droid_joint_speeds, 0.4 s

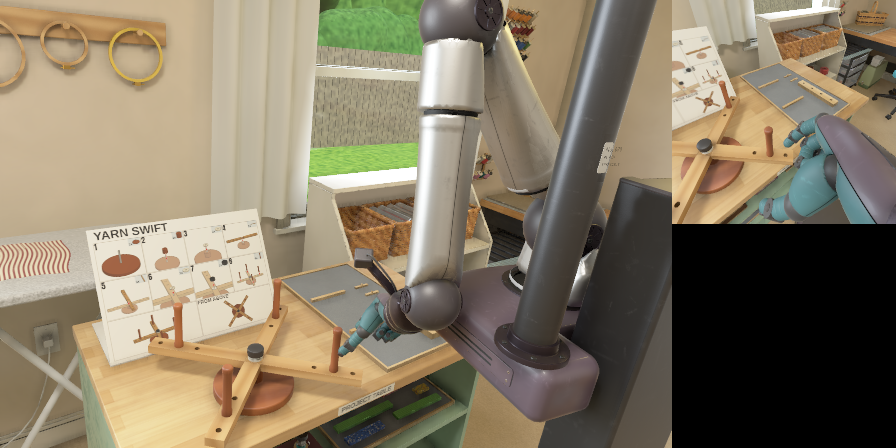R joints -80 40 18 136 103 -61 45, 199 262 1017, 39 39 -83, 72 -70 1, 47, tips 15 4 125, 15 89 126, 7 44 74, -10 40 66, -21 39 60. Torso joints 840. Camera -418 611 1479, 85 -40 -35, -40 -91 9

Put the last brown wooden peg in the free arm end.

[-0.09, 0.02, 0.03, 0.02, -0.02, -0.06, 0.13, 0.50, 0.000, 0.000, 0.000, 0.000, 0.000, 0.000, 0.000, 0.000, 0.000, 0.000, 0.000, 0.000, 0.000, 0.000, 0.000, 0.000]
